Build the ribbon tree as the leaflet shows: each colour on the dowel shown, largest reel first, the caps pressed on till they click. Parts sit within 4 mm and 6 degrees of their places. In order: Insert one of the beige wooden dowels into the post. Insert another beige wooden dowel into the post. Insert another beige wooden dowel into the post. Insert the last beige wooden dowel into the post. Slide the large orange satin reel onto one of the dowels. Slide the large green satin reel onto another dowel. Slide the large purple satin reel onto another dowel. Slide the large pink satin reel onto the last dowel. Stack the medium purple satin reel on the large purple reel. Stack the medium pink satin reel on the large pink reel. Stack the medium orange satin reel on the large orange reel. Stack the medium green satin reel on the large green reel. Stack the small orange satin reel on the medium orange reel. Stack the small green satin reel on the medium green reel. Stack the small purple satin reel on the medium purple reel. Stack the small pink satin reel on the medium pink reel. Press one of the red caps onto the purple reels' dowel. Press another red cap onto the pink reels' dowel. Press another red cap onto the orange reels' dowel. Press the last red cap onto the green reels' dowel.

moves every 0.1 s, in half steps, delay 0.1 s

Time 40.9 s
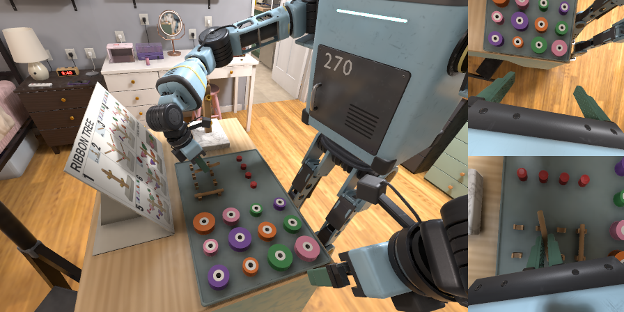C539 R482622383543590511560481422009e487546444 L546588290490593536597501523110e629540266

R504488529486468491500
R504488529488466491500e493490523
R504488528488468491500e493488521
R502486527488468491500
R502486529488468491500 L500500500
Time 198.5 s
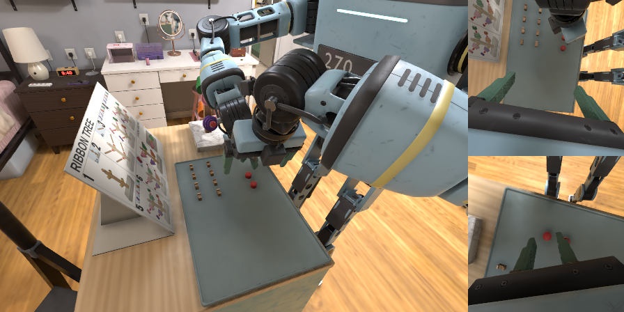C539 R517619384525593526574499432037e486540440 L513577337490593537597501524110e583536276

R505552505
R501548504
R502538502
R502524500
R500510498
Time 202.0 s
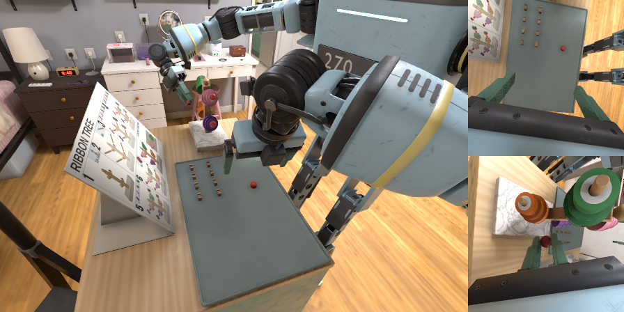C539 R460599458557559443547420463020e498538506 L513577337490593537597501524110e583536276

R519502582479502493500
R519502561488500497500
R518502541494500499500
R510502521
hold
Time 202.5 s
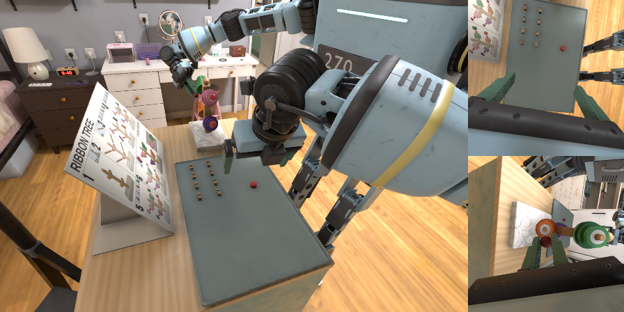C539 R464600473558551436544415472020e502539510 L513577337490593537597501524110e583536276

hold
hold
R508504500
R516510499
R520512500
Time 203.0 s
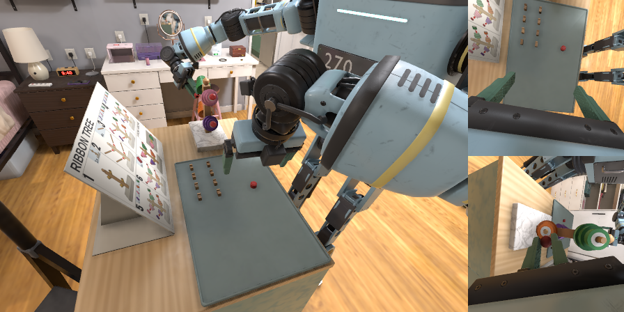C539 R466601472558551437544415472020e503539512 L513577337490593537597501524110e583536276

R519510498
R515508495
R510508494
R506508491
R504506489
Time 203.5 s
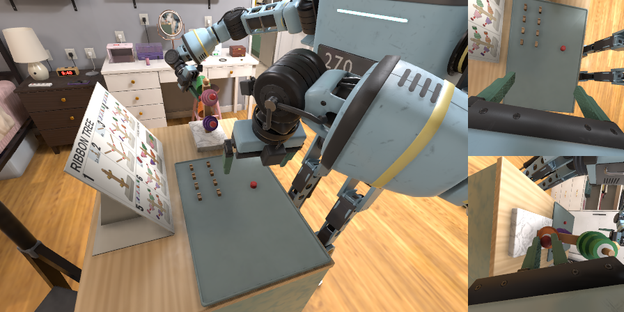C539 R470603471558551437544415472020e505539514 L513577337490593537597501524110e583536276

R503506488
R502506490
hold
R501500496
R500500498
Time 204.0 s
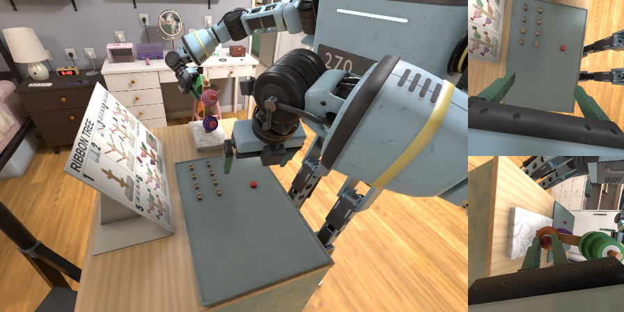C539 R470604469558551437544415472020e505539514 L513577337490593537597501524110e583536276

hold
hold
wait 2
R503502497e498492500
R504504491
R503506486
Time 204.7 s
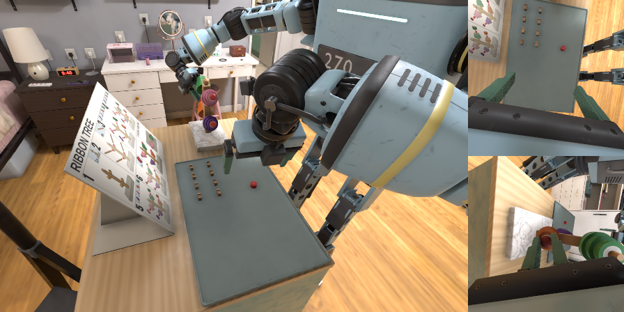C539 R471605468558551437544415472020e505538514 L513577337490593537597501524110e583536276

R505508485
R506508483
hold
hold
R504502493
R500500500498500500517 L500500498
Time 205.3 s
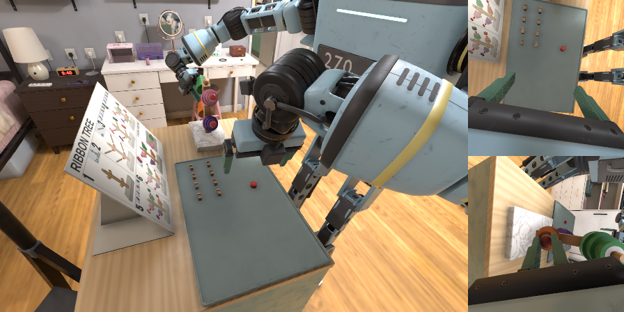C539 R471605468558551437544415472020e505539514 L513577338490593537597501524110e583536277

R500500500
hold
R500498502
R496498499
R480494488504500501500
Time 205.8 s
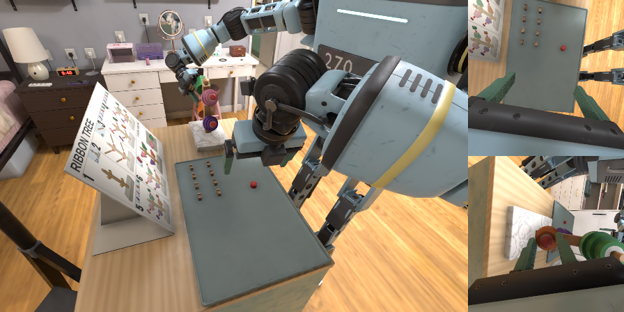C539 R470605468558550436544414473037e504539513 L513577337490593537597501524110e583536276

R464488470506500501500
R450484448516502499500
R447484431527502500500
R458484417533502501500
R476486411535502501500
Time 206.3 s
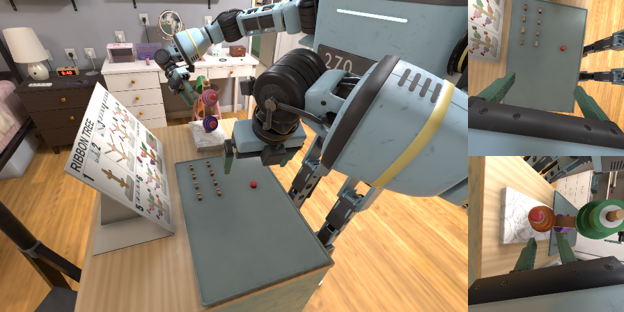C539 R459601455558559444544420460037e496539502 L513577337490593537597501524110e583536276

R497490407536504504500e474476468
R512496406536504506500e478474471
R528500408535504508500
R540502410535504508500
R549506416533504509500
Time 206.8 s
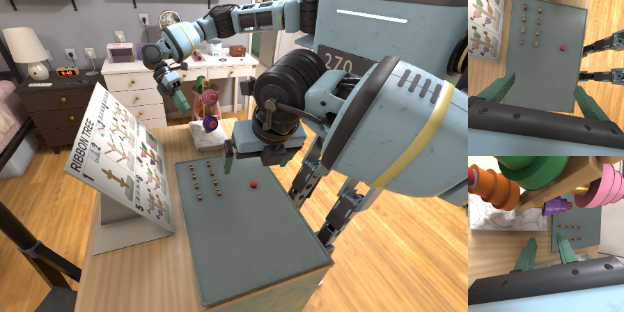C539 R462600430553577465545440434037e491534494 L513577337490593537597501524110e583536276

R554508420532506511500
R562512423532506511500e481484455
R565514426532506513500e479484444
R567516428530508515500e481488439
R568518431530510515500e482492431
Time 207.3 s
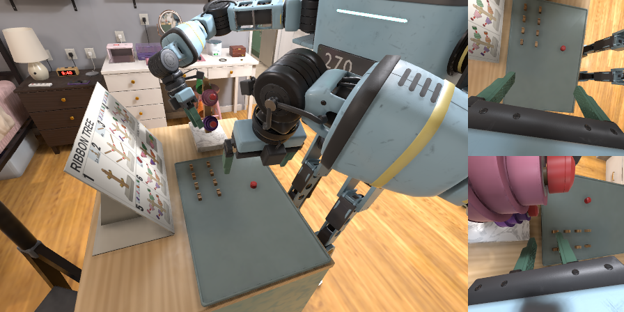C539 R478603409542590488547467418037e485530481 L513577337490593537597501524110e583536276

R571518436530510515500e482494420
R571520436527510516500e486494413
R575522438523510515500
R575522438519510514500
R579526439510506508500
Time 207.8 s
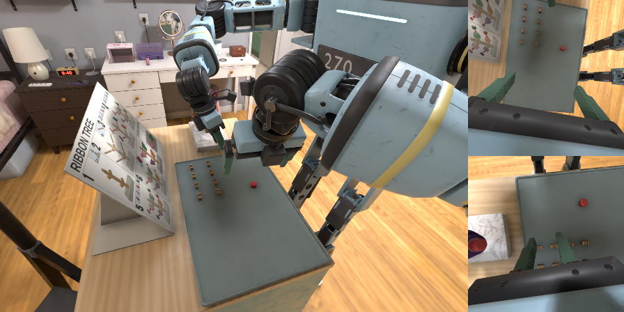C539 R498608391529595508541495409037e482530457 L513577337490593537597501524110e583536276

R579528439503502503500
R576528443e513520429
R569528447
R554522458
R538518474
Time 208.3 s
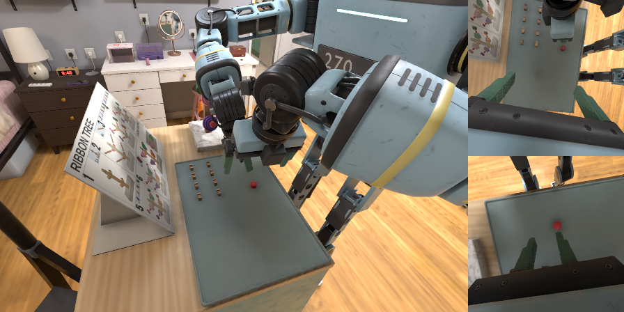C539 R518615376527596511540499408037e486536439 L513577337490593537597501524110e583536276

R517508487
hold
R500500500
hold
R500504500
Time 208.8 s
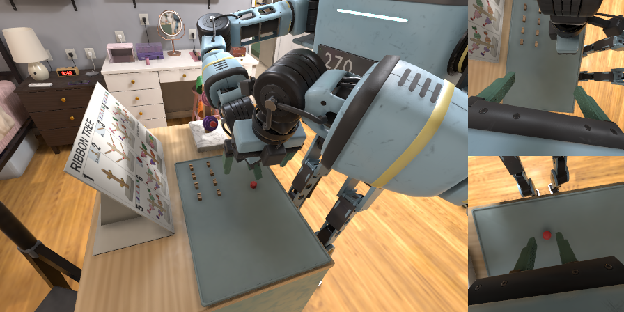C539 R521617374527596510539499408037e486537437 L513577337490593537597501524110e583536276

R502522500
R503542503
R503552503
R502550500
R502538500
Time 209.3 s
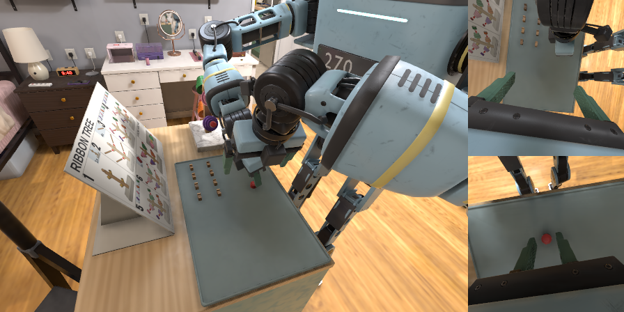C539 R522627374528596511539499408037e488543436 L513577337490593537597501524110e583536276

R500524500e504508493
R500512500
hold
hold
R498498500500500500463
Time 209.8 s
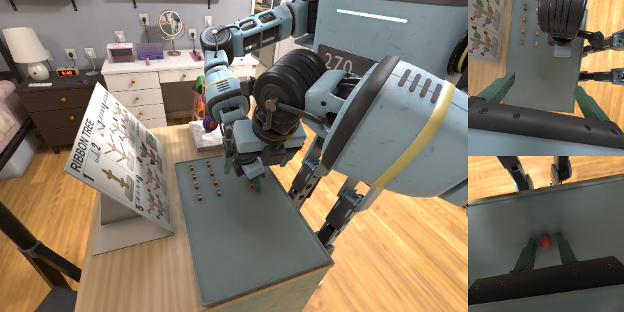C539 R522631374527596510539499408037e489544435 L513577337490593537597501524110e583536276

hold
hold
hold
R500498502
R495488505
R486474509
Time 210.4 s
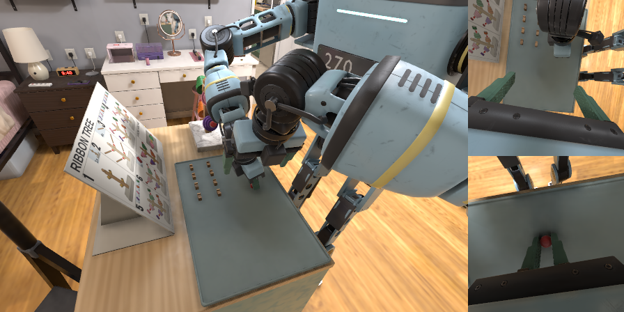C539 R522630374527596510539499408020e488544436 L513577337490593537597501524110e583536276

R464464525
R444458541
R432454551498500498500
R427450554492498498500e482462576
R427450554486494497500e485462587
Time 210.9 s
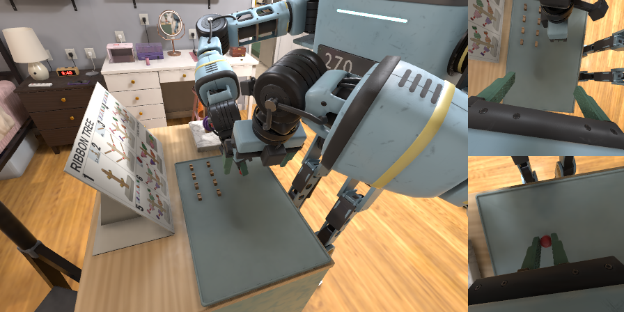C539 R509619383528596509540497408020e483535451 L513577337490592537597501524110e583536276

R427450554483492494500e492470592
R429450554479492493500e500478596
R429446554477492493500e508478596
R430448559477492493500e513482591
R432448559475494493500e518486586
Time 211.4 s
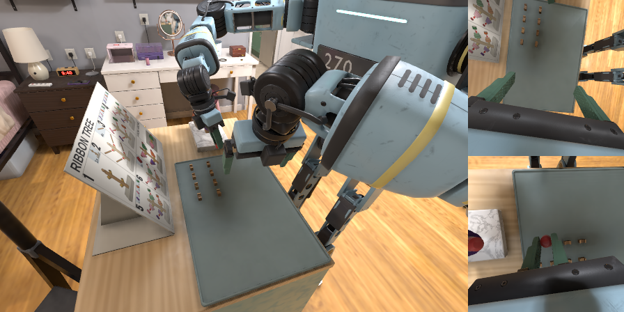C539 R489605398532595493546478414020e484528477 L513577337490593537597501524110e583536276

R437450562475494493500
R437448564473494492500
R443450567473494492500
R446450570473496492500
R449452575471496492500
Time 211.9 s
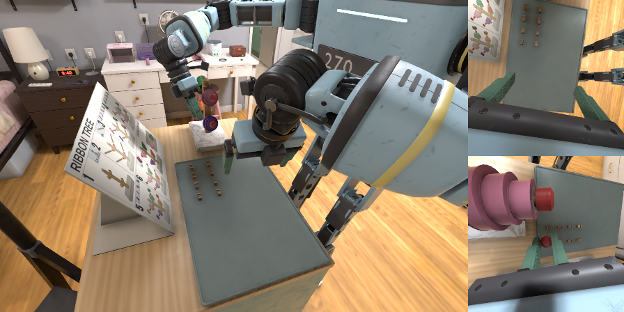C539 R472591416539588472548455425020e491527497 L513577337490592537597501524110e583536276

R455454578469496491500
R461456584469496491500e527494547
R467460587469496491500e526494540
R476464591467496491500e528500539
R486468595465496490500
